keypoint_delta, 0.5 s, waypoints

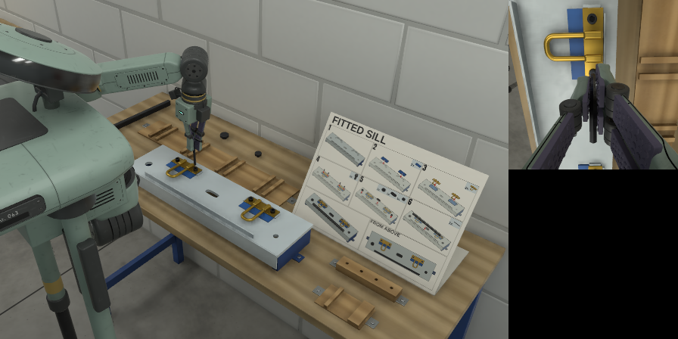R -164 822 1260, -9 99 7, 67 0 75, 5. Base. Camera 976, 0 59 81, 100 -1 0

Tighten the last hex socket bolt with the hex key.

R500516500504500503497500496 B500500500
